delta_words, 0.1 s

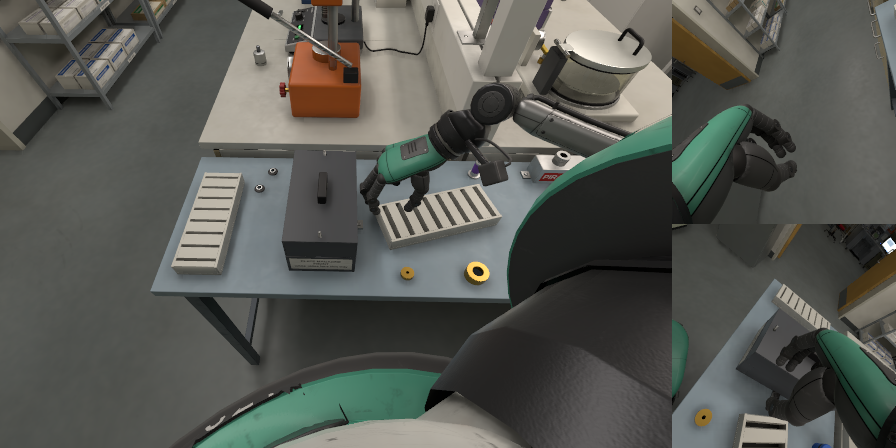R 100 439 353, -1 100 -1, -100 -1 3, 42, tips 15 18 125, 24 75 125, 6 76 125, -10 40 66, -21 39 60. L -550 353 39, -1 100 0, 48 1 -88, 9, tips 14 -35 124, 23 -59 126, 6 -59 125, -10 -41 66, -21 -40 59. Base. Head -29 54. Camera 630, 0 81 58, 100 0 0

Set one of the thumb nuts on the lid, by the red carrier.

R right 43 down 13 near 31 tipaway 0 open 1t500500500r500499499l500500500 L right 0 tipaway 0 close 1m501500500r500500500l500500500 B500500500
